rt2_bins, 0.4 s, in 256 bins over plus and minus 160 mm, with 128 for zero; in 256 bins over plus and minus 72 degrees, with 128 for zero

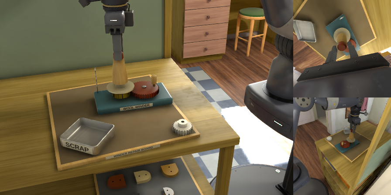R 597 -122 172, 0 0 -100, -41 -91 0, 36. Base. Camera 846 663 499, -34 -80 -50, -92 40 -2

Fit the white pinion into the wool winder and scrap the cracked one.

0 127 128 128 128 128 75 171 128 128 128
